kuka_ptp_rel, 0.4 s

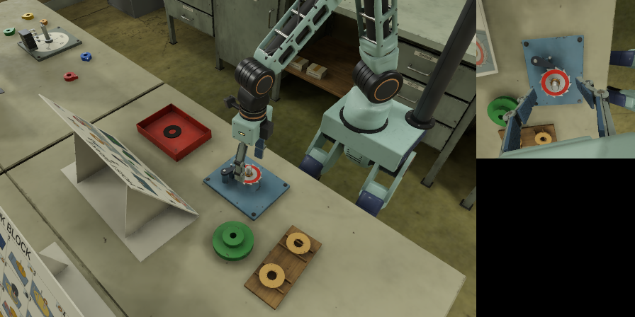R joints 32 15 17 113 -6 52 -112, 435 -119 99, 1 0 -100, -98 -19 -1, 88. Torso joints 300. Base. Camera 933 298 835, -49 -46 -74, -68 73 0

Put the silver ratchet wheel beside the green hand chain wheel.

PTP_REL {A1 -0.41, A2 2.04, A3 -0.36, A4 1.42, A5 -0.95, A6 -3.39, A7 0.79}
